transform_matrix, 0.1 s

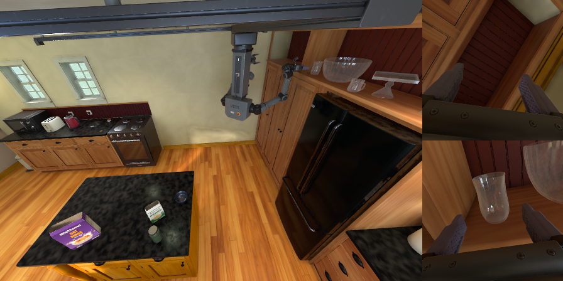R 337 -580 1029, 67 -74 -5, -74 -67 0, 94. L 604 72 1050, 89 -45 3, 15 38 91, 94. Base. Camera -1631 -891 1367, 61 53 -59, 63 -78 -5
right matrix: 0.035 -0.739 0.673 0.337 -0.038 -0.674 -0.738 -0.580 0.999 0.000 -0.051 1.029; gripper: 0.094
left matrix: 0.419 0.154 0.895 0.604 0.811 0.380 -0.445 0.072 -0.408 0.912 0.034 1.050; gripper: 0.094
base: 0.000 0.000 0.000

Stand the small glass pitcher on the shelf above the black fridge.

right matrix: 0.000 -0.739 0.674 0.331 -0.001 -0.674 -0.739 -0.572 1.000 -0.001 -0.001 1.033
left matrix: 0.419 0.157 0.894 0.604 0.811 0.379 -0.446 0.072 -0.409 0.912 0.032 1.050
